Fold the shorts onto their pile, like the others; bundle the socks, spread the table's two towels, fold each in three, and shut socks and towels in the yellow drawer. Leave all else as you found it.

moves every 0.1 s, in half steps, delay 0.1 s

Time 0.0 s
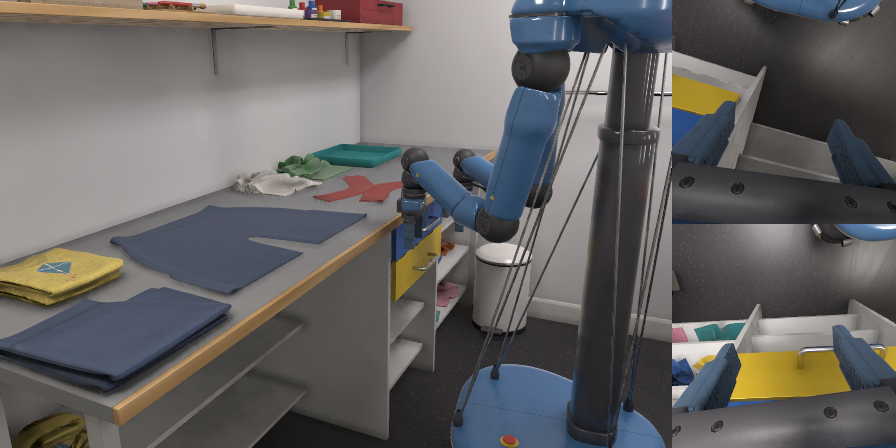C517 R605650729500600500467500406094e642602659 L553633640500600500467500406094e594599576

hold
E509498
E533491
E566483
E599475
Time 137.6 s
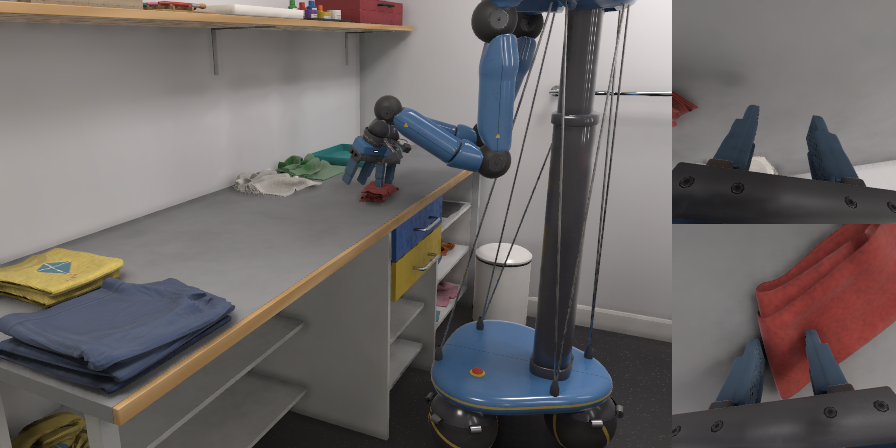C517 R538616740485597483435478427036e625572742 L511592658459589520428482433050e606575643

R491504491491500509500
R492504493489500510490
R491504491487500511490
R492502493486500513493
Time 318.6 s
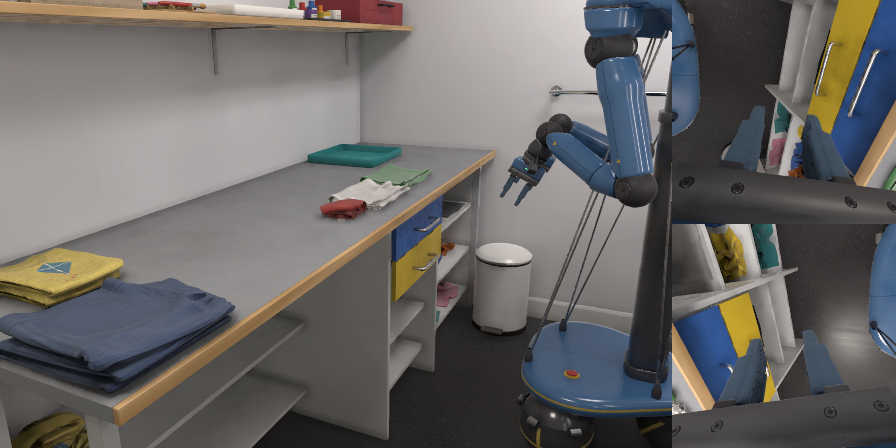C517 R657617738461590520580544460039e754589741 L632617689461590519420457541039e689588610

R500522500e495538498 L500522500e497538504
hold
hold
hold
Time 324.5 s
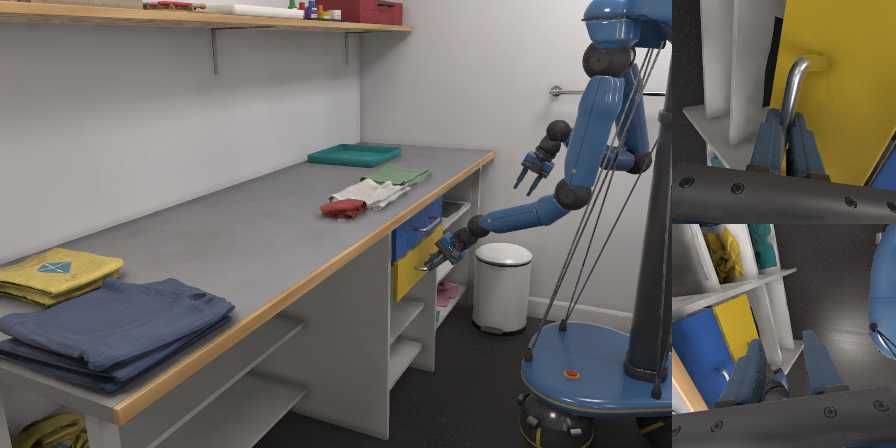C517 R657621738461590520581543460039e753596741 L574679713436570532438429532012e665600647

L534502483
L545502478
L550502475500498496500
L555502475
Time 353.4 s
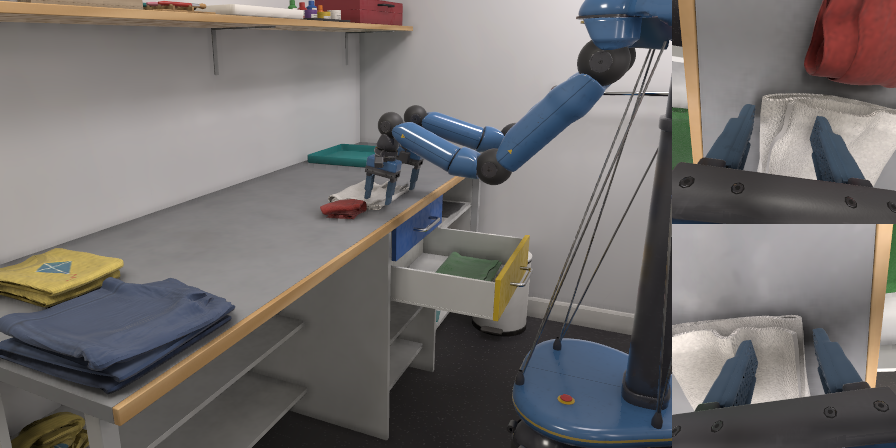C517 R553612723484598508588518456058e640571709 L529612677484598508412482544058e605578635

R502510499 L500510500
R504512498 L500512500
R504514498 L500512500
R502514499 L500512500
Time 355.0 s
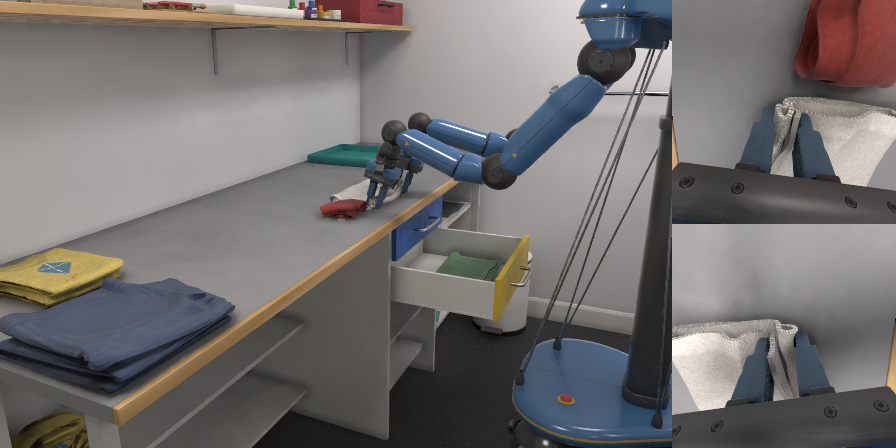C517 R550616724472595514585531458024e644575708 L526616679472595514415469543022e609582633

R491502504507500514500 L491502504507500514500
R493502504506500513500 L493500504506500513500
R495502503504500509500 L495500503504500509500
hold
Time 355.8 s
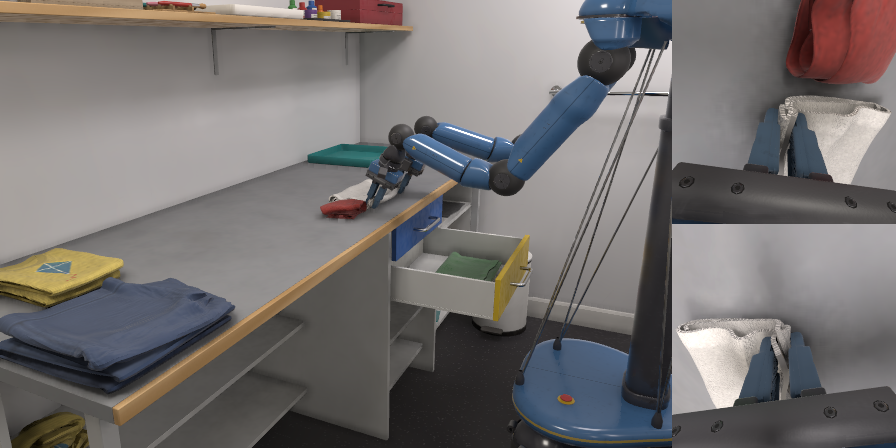C517 R549615725463591518582541459016e648579707 L525615679463591518418459540011e613585631

L500502500500500500494
R498502501500500500493 L500502500500500500495
R498502501500500500494 L498502501500500500495
R500502500499500498494
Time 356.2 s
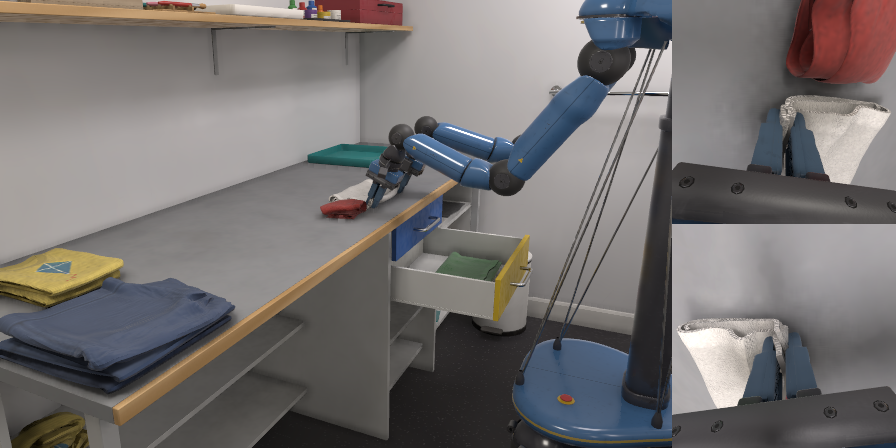C517 R548615725463591519581541459010e648579707 L525615679463591519418459540010e613585631

R500502500499500498495
R498504501500500500495
R498502501500500500495
R500502500
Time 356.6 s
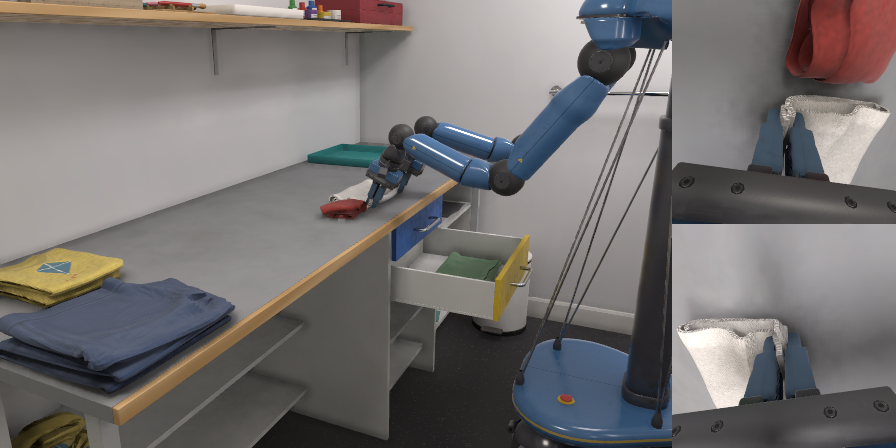C517 R548615725463591518581541459010e648579707 L525615679463591519418459540010e613585631

hold
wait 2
R500486500501500502500 L502486499501500502500
R503468501503500505500 L504468498503500505500
R508450498504500507500 L509450496504500509500
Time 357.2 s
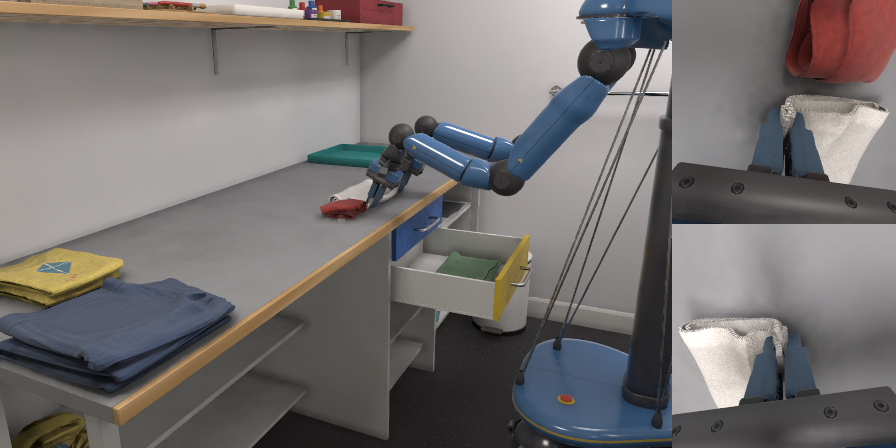C517 R548613725462591519581542459010e648579707 L525613679463591519419458540010e613585630

R513434496505500511500 L514434493505500511500
R518426495506500513500 L520426490504500513500
R521428494507500514500 L524428490504500513500
R525432492507500514500 L526432489506500513500
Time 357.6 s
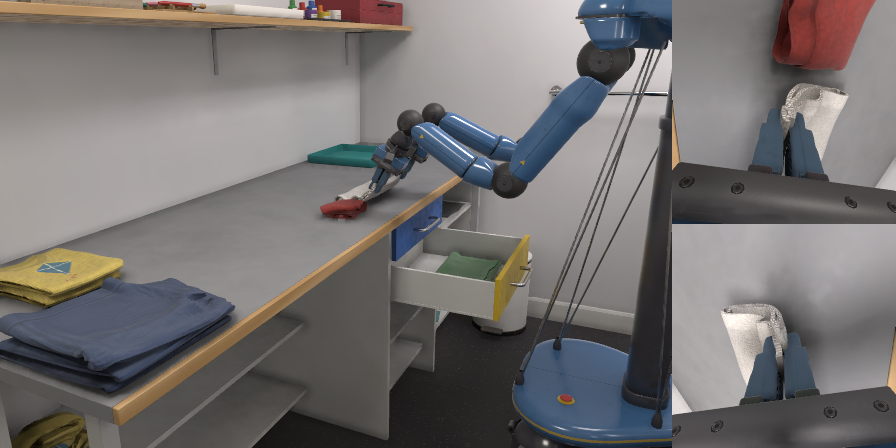C517 R552599724455587522577550461010e651582705 L528599678455587522423450539010e616587629

R530436489507500514500 L528434488507500514500
R536438487507500514500 L536440487507500514500
R544444485507500514500 L544444485507500514500
R550450484506502513500 L550450484506500513500
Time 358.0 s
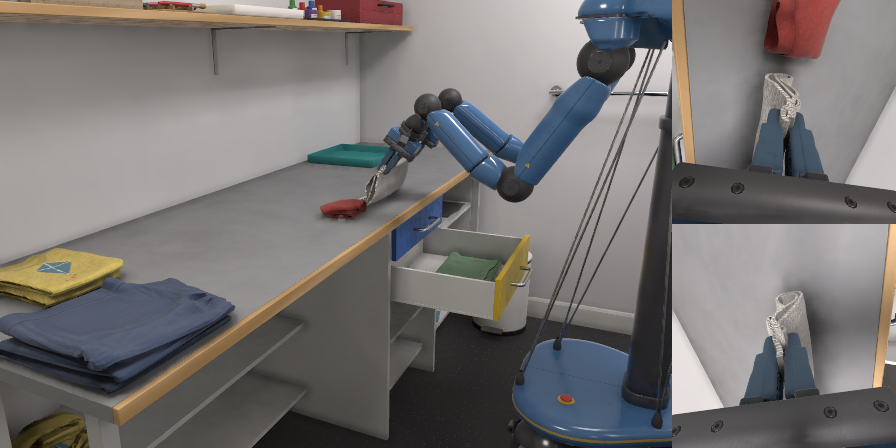C517 R559585721446580526572560464010e656585703 L535585675447580527428441536010e620590627

R555460484505502511500 L555458484505500511500
R561468487505500511500 L560468486505500511500
R564478490504500509500 L564478490504500509500
R568498497 L568498497
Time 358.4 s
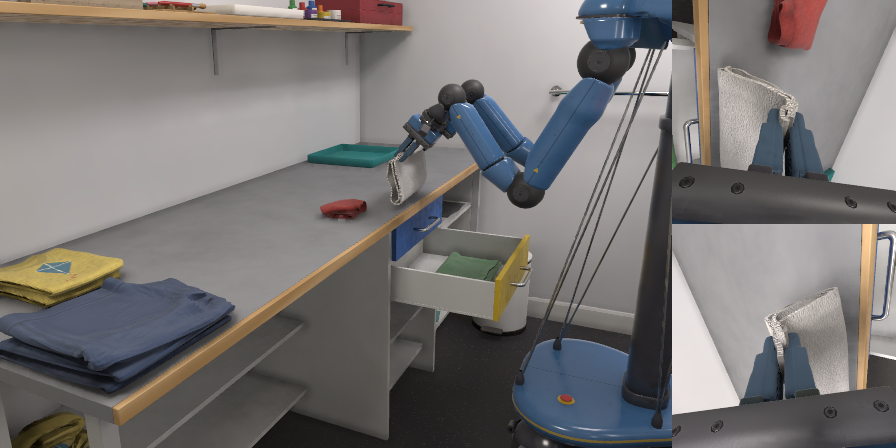C517 R572577718440575529567567466010e664590701 L548577671441575530433433533010e628594625

R568516506499500498500 L568516506499500498500
R566528516497500495500 L564528517497500495500
R560534521499500494500 L561536523497500495500
R553540529499500494500 L554542527497500495500
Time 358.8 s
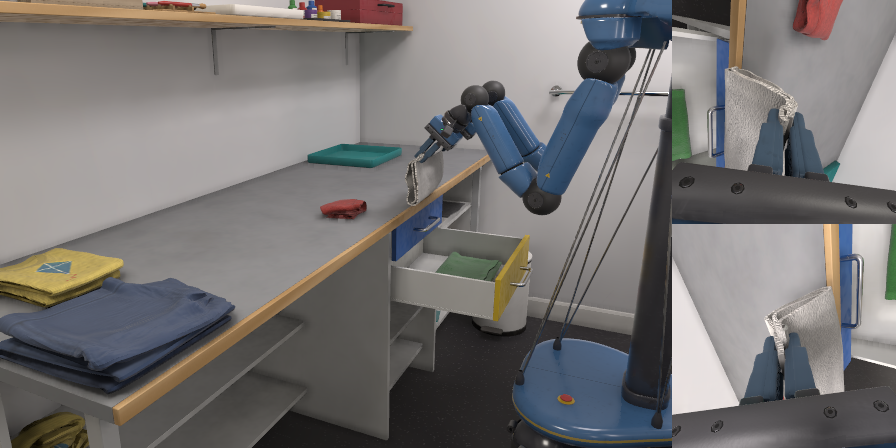C517 R586581720442576529568565466010e676596702 L563581673442576529432435534010e638597622

R548544534497500495500 L547544532496500493500
R543548537496500493500 L543546537496500493500
R538550539496500493500 L538550539496500493500
R533554539496500493500 L533552539496500493500
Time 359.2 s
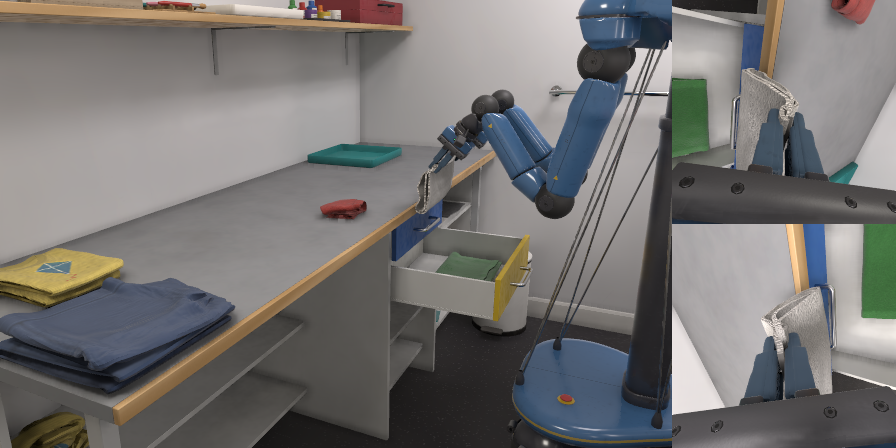C517 R597591727445579527571561464010e688599704 L573591681445579527429439535010e645599621

R530554538496502493500 L530554538496500493500
R530556537498502492500 L530556537496500493500
R527558536498500492500 L527558536498500492500
R522562534496500493500 L523560533498502492500
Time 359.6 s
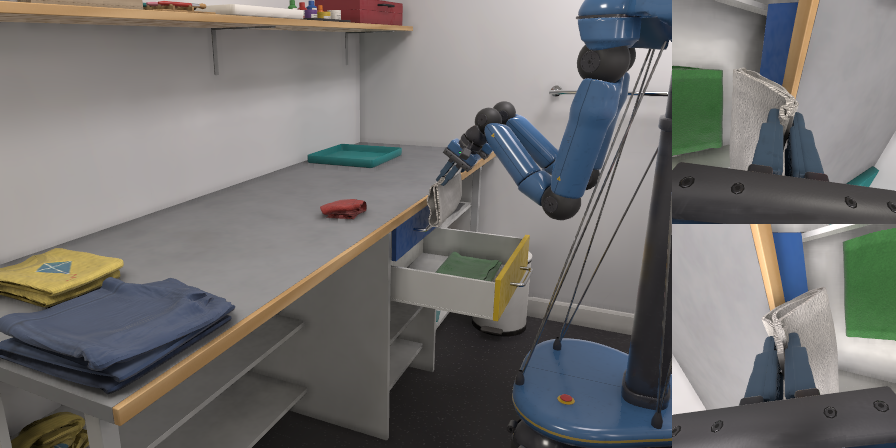C517 R603603736450583525574556463009e697600704 L580603689450583525426444537010e648599620

R519562533496500493500 L518564531496502493500
R516566528496500493500 L514566529496500493500
R511566526497500495500 L512566528497500495500
R508568525497500495500 L508566525498500496500
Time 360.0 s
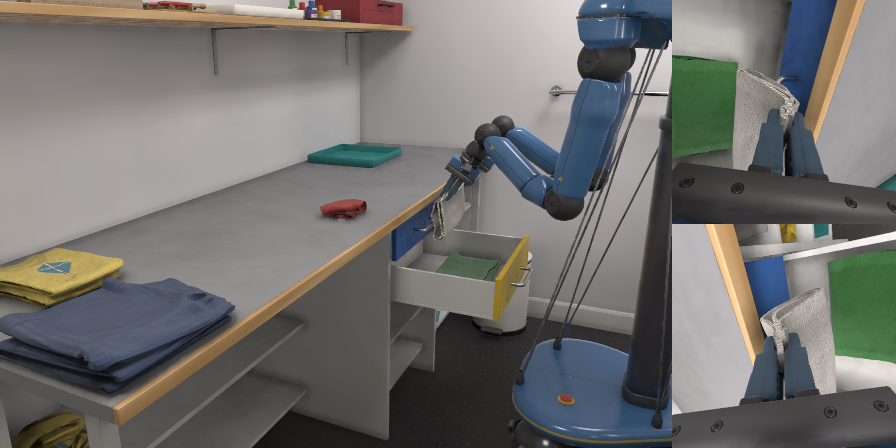C517 R607618742454586523577551461009e703601703 L584618696454586523423448538010e649599620

R507566523 L506564521500500496500
R504554516500500496500 L504554516500500496500
R501538511 L501538511498500496500
R500518504499500498500 L500518504
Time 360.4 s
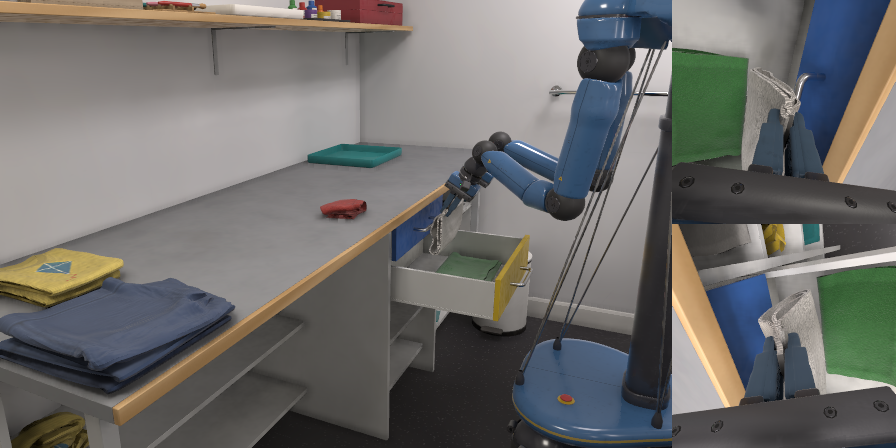C517 R608631747456587522578549461009e704601702 L585631700456587522422451539010e649599620

hold
R500498500
hold
L500500500499500498500
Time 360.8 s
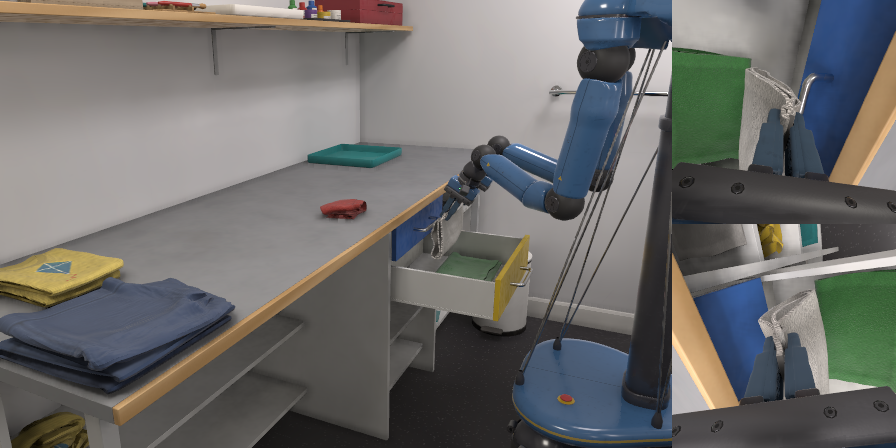C517 R608632747456587522578549461009e704601702 L585632701456587522422451539010e649599620

R500500500499500498500
hold
hold
hold
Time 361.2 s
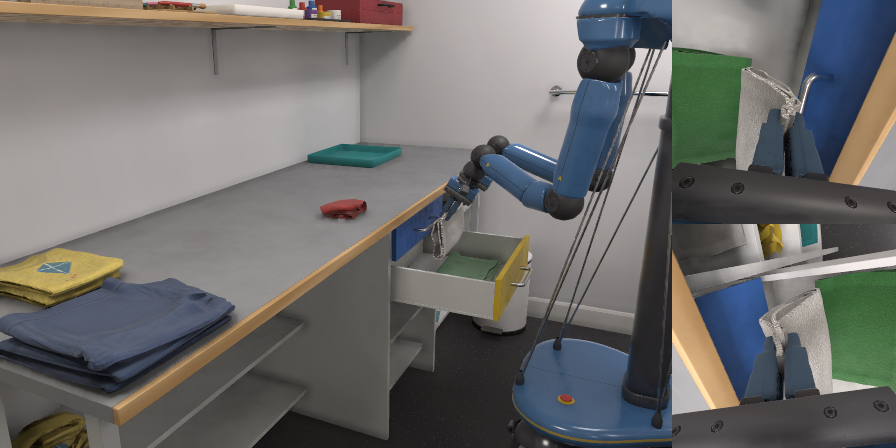C517 R608632747456587522578549461009e704601702 L585632701456587522422451539010e649599620

hold
hold
R500510500501500502500 L498510501501500502500
R498522501503500505500 L496522502503500505500
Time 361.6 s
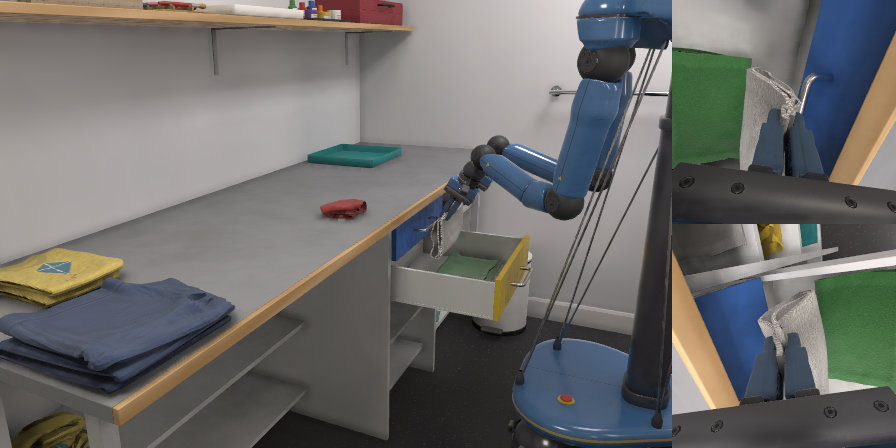C517 R608633747456587522578549461009e705601702 L585632701456587522422451539010e649599620

R495536503505500511500 L495536503505500511500
R489544505507500514500 L491544504507500514500
R486548507507500514500 L486548507507500514500
R482546509506500513500 L482546509507502514500
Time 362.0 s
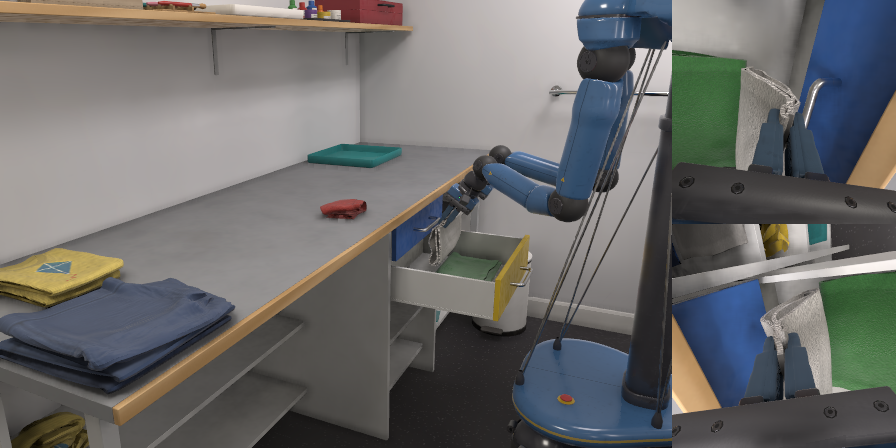C517 R606641748449582525574557463009e709601700 L583641702449582525426443537010e651600617

R489546505 L489546505
R502546499 L502546499501500502500
R520542490497500495500 L520540490496498493500
R534538483494500487500 L534538483494500487500
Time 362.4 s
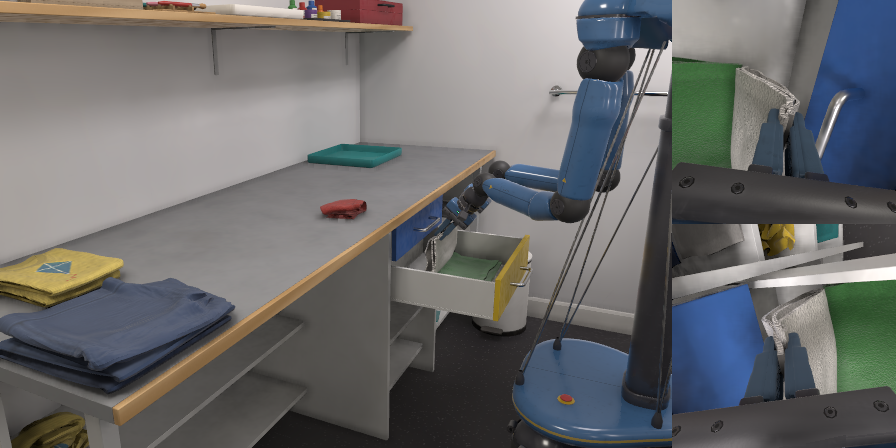C517 R605652749447580527572560464009e709601700 L582652702446580527428440536010e652600616

R539536480492500484500 L538538478492500484500
R538538481491500482500 L538540481491500482500
R536540482491500482500 L536540482490500480500
R538542481490500480500 L536542482490500480500
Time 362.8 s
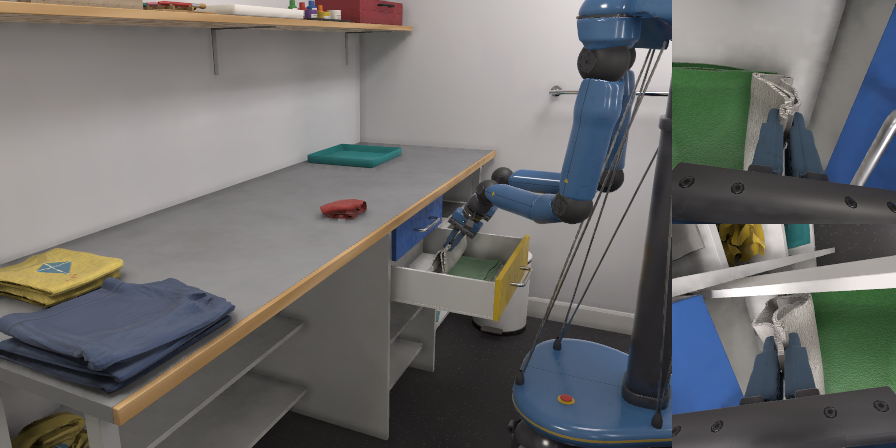C517 R613660745456587522578549461009e711601699 L590660698456587521422451539010e652600615

R538542481489500479500 L538540481491500478500
R538540481488500477500 L540540482490500476500
R538538483488500477500 L539538480488500477500
R540540482488500477500 L538538481488500477500
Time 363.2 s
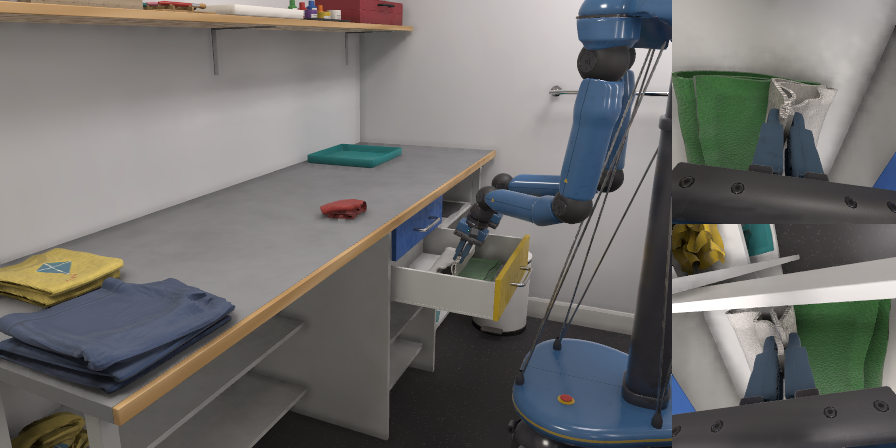C517 R621669740471594514584533458009e710601700 L598669694471595515415468542010e652600616

R539540480487500475500 L538540481488500477500
R538536481487500475500 L539538480488500477500
R530528485490500480500 L532528484490500480500
R523520488495500485500 L521520489493500486500
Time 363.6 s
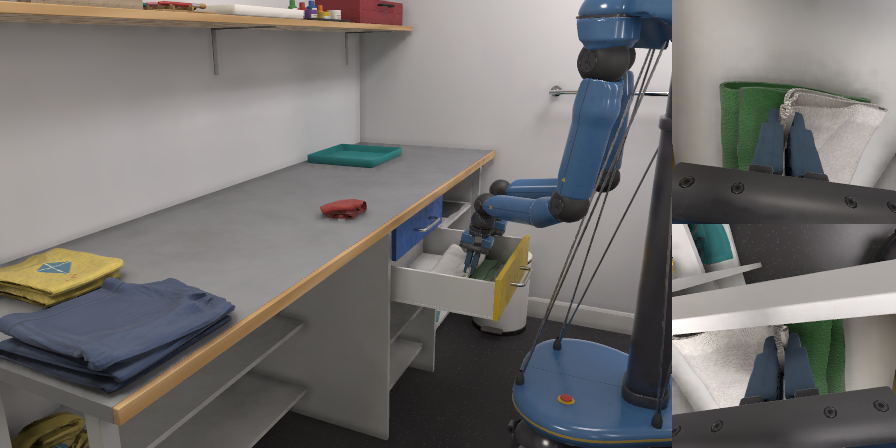C517 R630678736487599506589514456009e708601701 L606678690487599506411486544010e651600618

R513510494497500490500 L511510495496500491500
R504502498 L505502497
L502500499
hold
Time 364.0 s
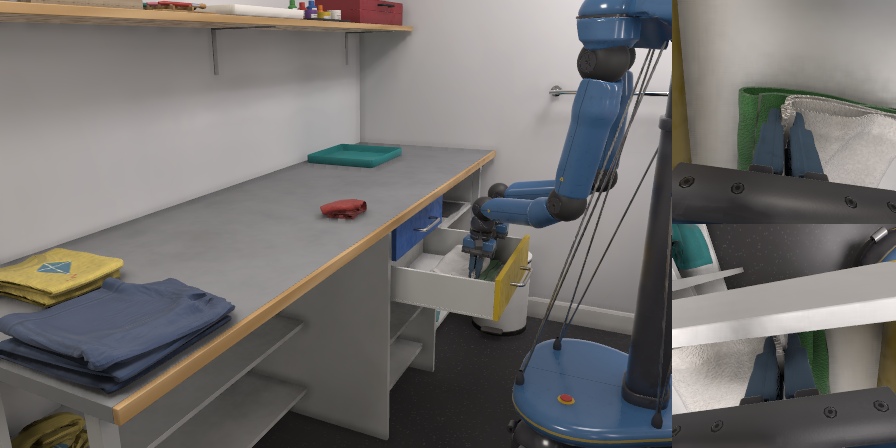C517 R632680735492600504589509455009e707601701 L609680689492600504411491544010e650599619

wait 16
R502498499499500498506 L502498499499500498506
R504498498499500498511 L503498496499500498511
R508498498 L504496496
R508496498498500496515 L508496494498500496524
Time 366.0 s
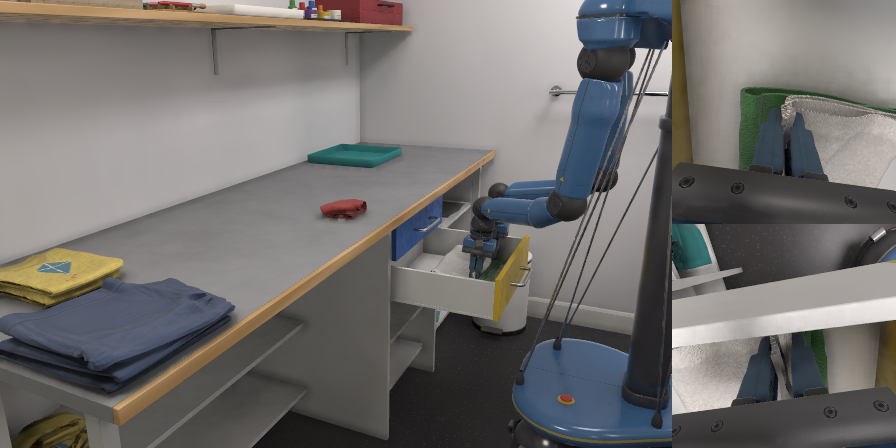C517 R633680735493600504589508455020e708601701 L609679688492600504411491544010e650600618

R510496497497500495500 L511496495497500495500
R513496494496500493503 L514498493496500493527
R526498485494500487500 L528498488494500487500
R537496479493500486500 L538496483492500484500
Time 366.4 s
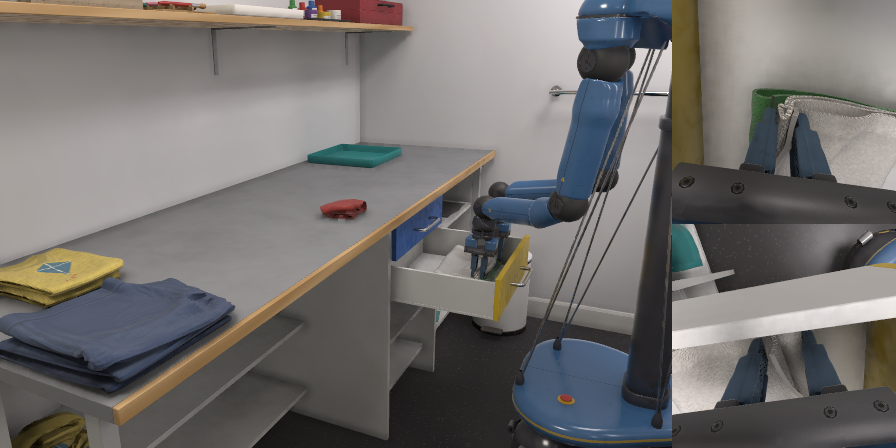C517 R636679733499600501589501455036e708601701 L613679686498600501411498545033e651600618

R538486481495500489500 L538486483494500487500
R532472484 L530472485
R520460490502500504500 L518458491502500504500
R505452497504500509504 L507452496504500509503
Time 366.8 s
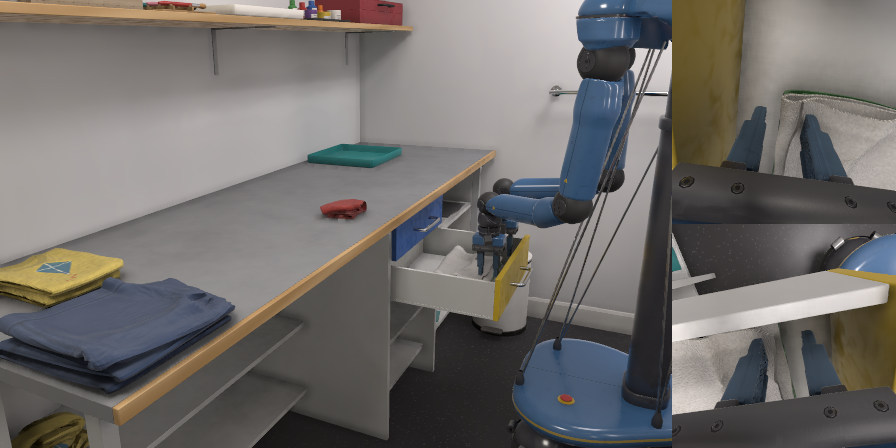C517 R643673730502600499589498455036e713600698 L619673683502600499411502545037e653600614

R498448501505500511500 L498450501505500511500
R495450503505500511505 L495448503505500511505
R493450504505500511500 L493448504505500511500
R491448504505500511500 L491450504505500511500
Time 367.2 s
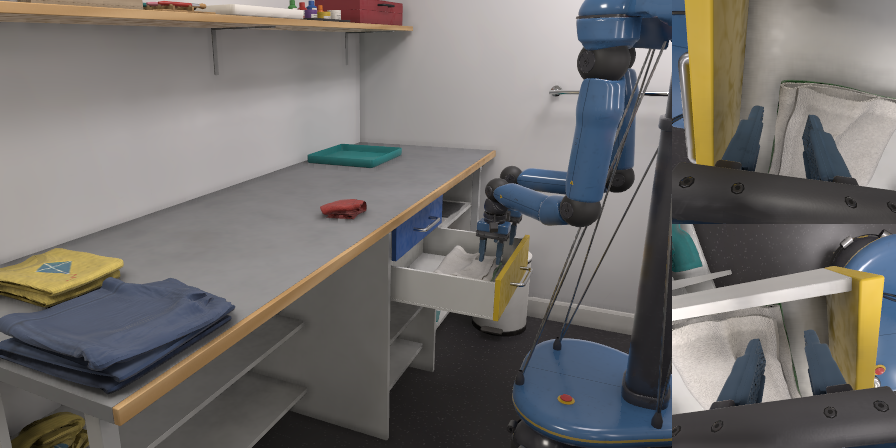C517 R642662730494600503589507455041e719600696 L619662684494600503411493544042e656601609

R490448507505500511500 L488450504505500511500
R488452508505500511503 L487452504505500511500
R487462506504500509500 L487462504504500509500
R489474505504500507500 L489472505504500507503
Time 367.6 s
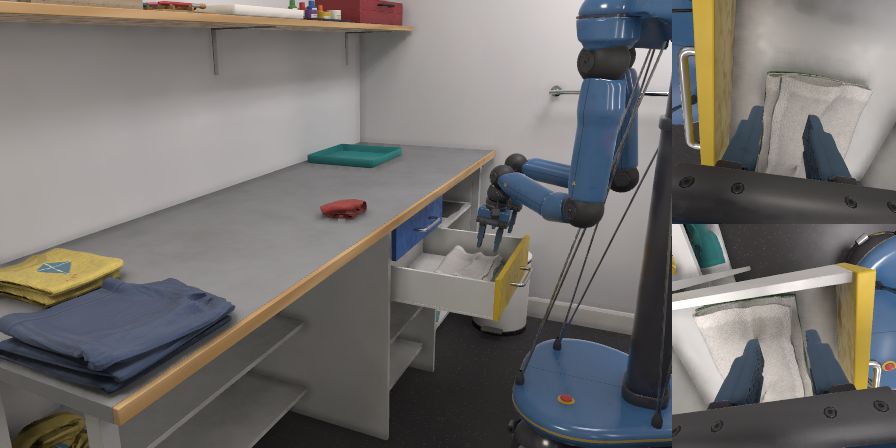C517 R640652732486599507588516456044e721600695 L616652685486599507412484544042e657601608

R495486503 L495486503
L498496501
hold
hold
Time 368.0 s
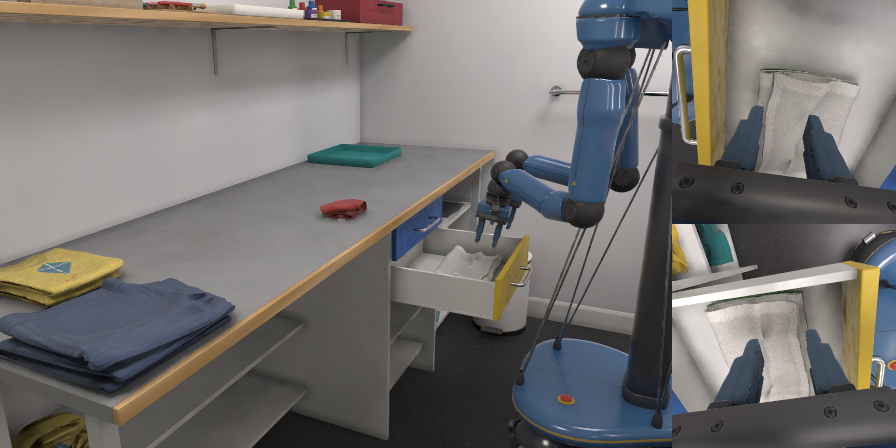C517 R639650732484598508588518456044e721599695 L615650685484598508412482544045e657601608

hold
hold
L489480496503494501500
L476458492506488504503
L462438486511480508500
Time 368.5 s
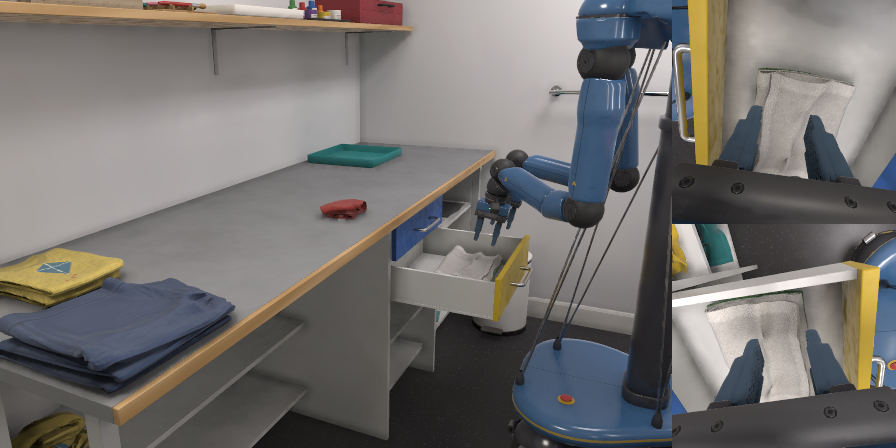C517 R639650732484598508588518456044e721599695 L613645684483598510410480539045e657601607

L448426481513474509505
L441420480513472509500
L436422480513472509503
L429426480514472511500
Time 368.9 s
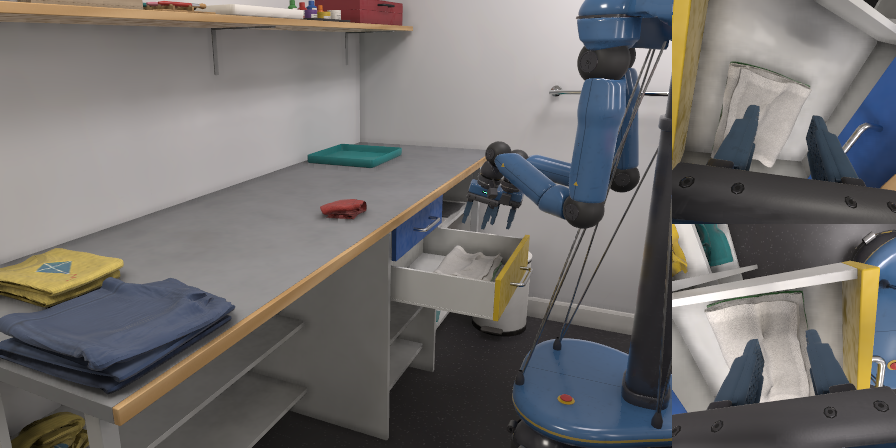C517 R639650732484598508588518456044e721599695 L602631681475596515406472521052e656601607

L425432480514470511500
L425438480512468505500
L424442478509466500503
L421444477508466498500
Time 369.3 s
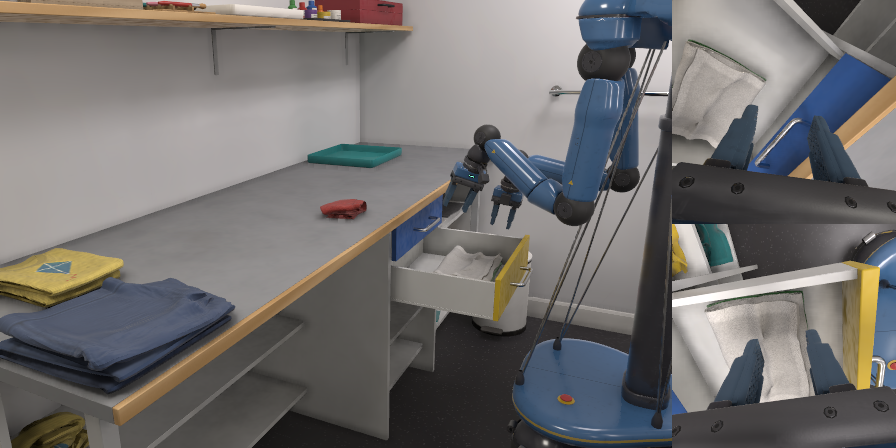C517 R639650732484598508588518456044e721599695 L583614676466593517406467492055e650600614

L419446478510466497500
L418448479510466497500
L413452479508468498504
L411460482508468498500
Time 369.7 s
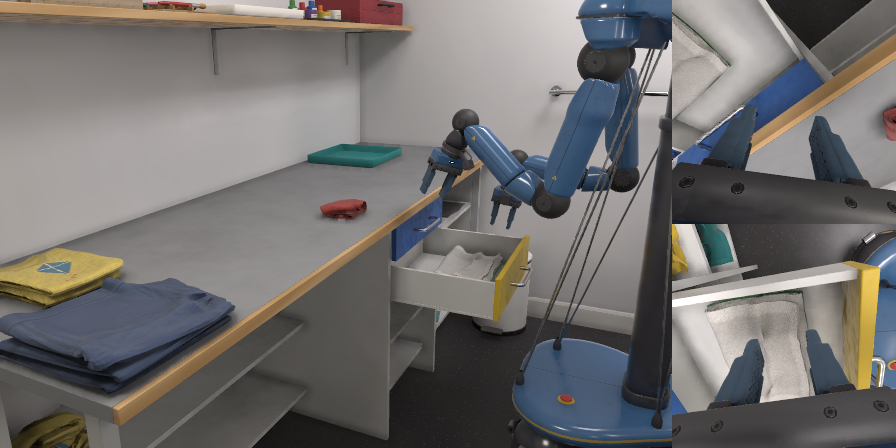C517 R639650732484598508588518456044e721599695 L565603671464592515411471466059e636597622

L411468484507466496500
L411478487507466496500
L411488489507466496500
L411498493504466496500
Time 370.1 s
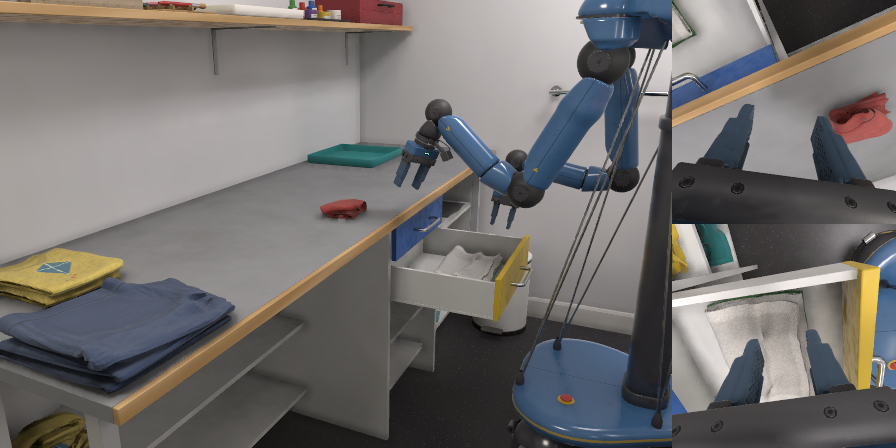C517 R639650732484598508588518456044e721599695 L545598668464593511422477443059e621590627

L412502495502464495503
L411506497502464495500
L410510503502466495500
L409516506499466494500
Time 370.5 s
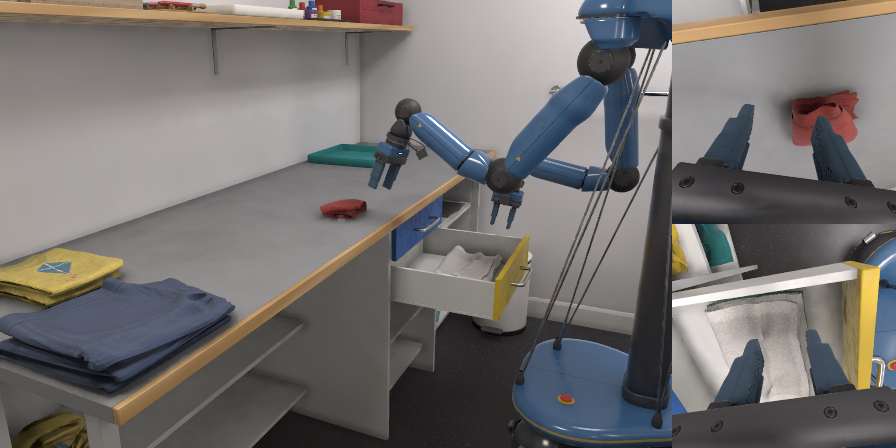C517 R639650732484598508588518456044e721599695 L525599668467594503439481423061e607581632

L411520506499468494500
L428520507500474496500
L449516505501482497500
L475510504502490499500
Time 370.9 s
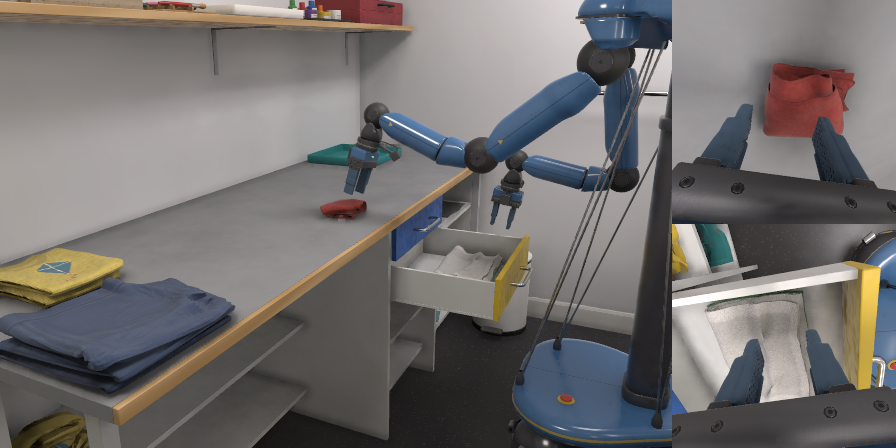C517 R639650732484598508588517456044e721599695 L509604669472596496455483412062e595568636

hold
L501500502
hold
L501502502
L501508502
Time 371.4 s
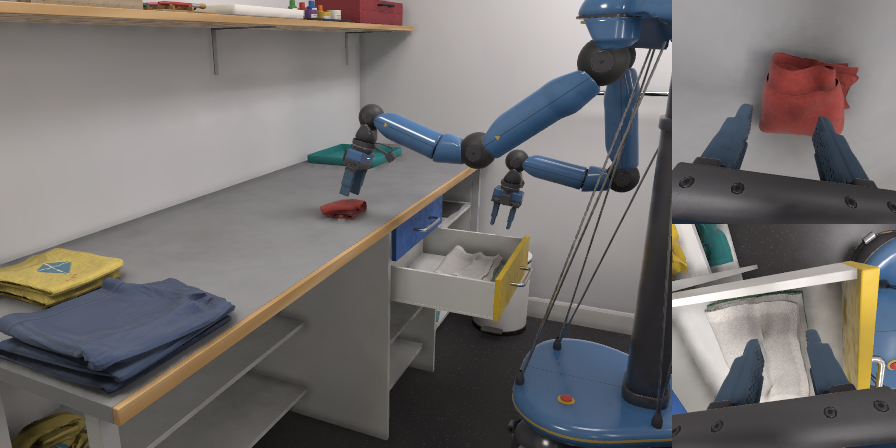C517 R639650732484598508588518456044e721599695 L508604669471596496456484412062e594567637

L503516501
L504524500
L505532502500500500497
L504534503498500501497
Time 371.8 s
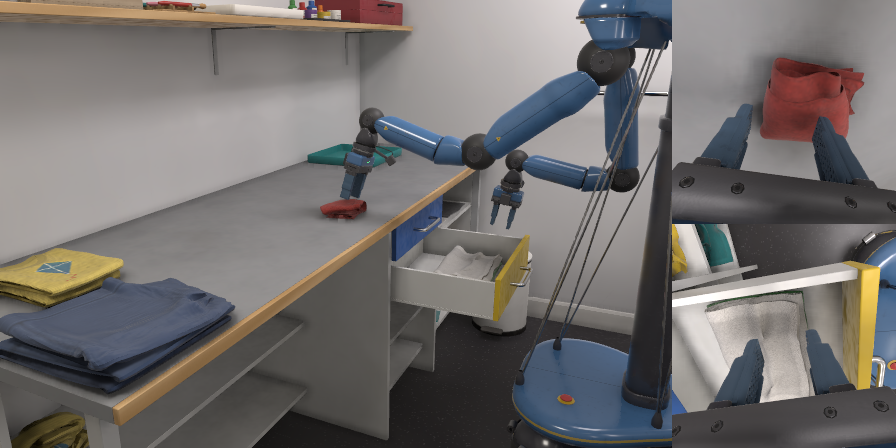C517 R639650732484598508588518456044e721599695 L508608669471596496456484412062e595569636

L503534501
L504528500
L504520500501500502497
L503512501
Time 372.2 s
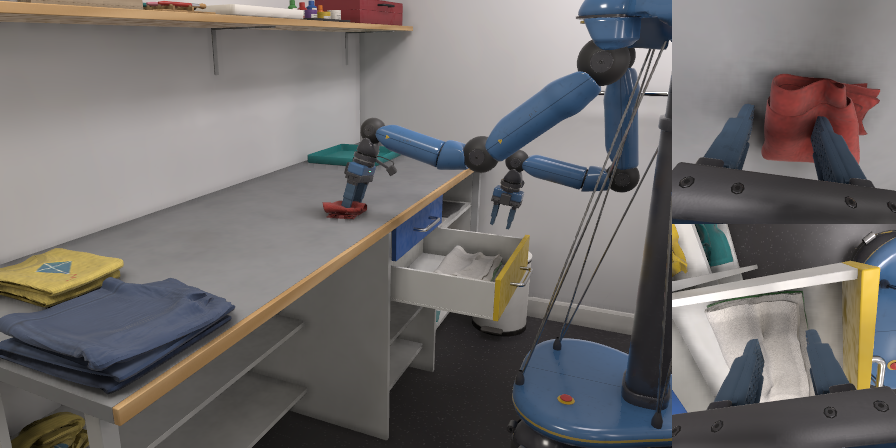C517 R639650732484598508588518456044e721599695 L509614669470595496456482412060e597570636

L502510499501500497500
R498500501
hold
hold
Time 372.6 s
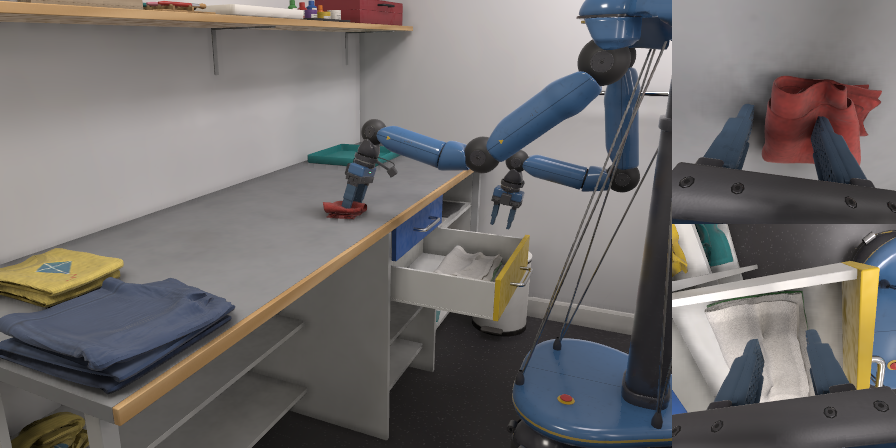C517 R639650732484598508588518456044e721599695 L509615669470595495456482412060e597570636

hold
hold
L501508497499500498492
L499504494497500499484
L497504490496500502500
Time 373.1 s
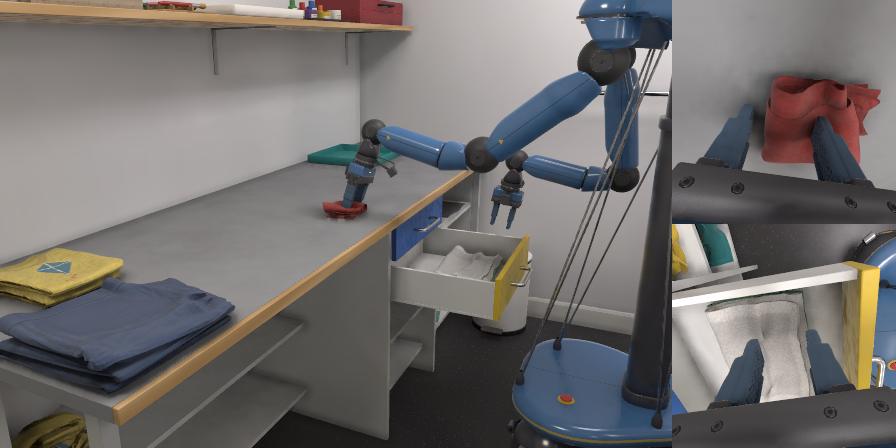C517 R639650732484598508588518456044e721600695 L509614669469595494456480413052e597570636

L497506490495500503485
L498506492494500501500
L499506494492498502490
L498506492490498503500
